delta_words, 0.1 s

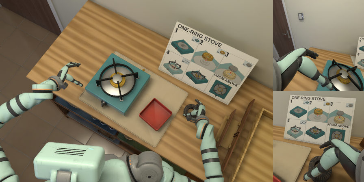R 274 1278 418, -48 77 43, 66 -1 76, 61, tips 13 -11 103, 13 89 104, 5 36 62. L -254 1073 505, 69 70 17, 20 4 -98, 81, tips 12 11 103, 18 -89 104, 3 -90 105. Base. Camera 1340, 0 93 37, 100 0 0

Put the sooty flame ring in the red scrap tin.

R right 14 down 11 near 8 tipnear 1 cw 4 tipleft 1 close 1t500501501i500499500m500500500 L left 3 up 5 near 1 ccw 1t500499501i500500500m500500500
